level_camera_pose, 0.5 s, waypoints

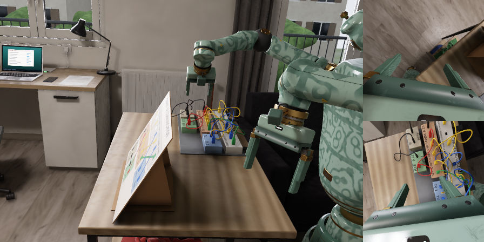R 92 361 1279, -1 89 46, 100 -1 4, 80. L 213 345 600, -19 97 -16, -62 1 79, 110. Base. Camera 582, 2 36 93, 100 -6 0
R523590570499589546600499504080 L553586400481597484438501579110 B500500500

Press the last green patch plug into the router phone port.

done
